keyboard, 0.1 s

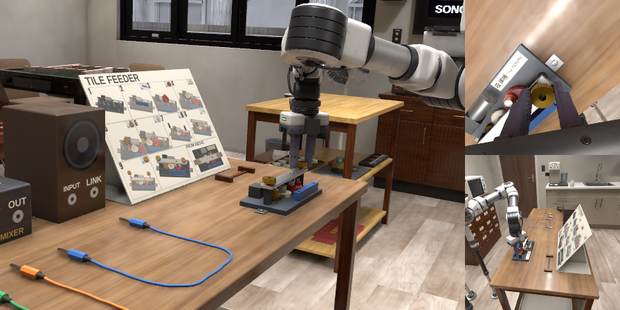R 181 300 1292, 0 100 -1, 91 0 42, 29. Base. Camera 373, 1 22 98, 100 -5 0

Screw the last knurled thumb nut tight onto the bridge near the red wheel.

> e12 x29
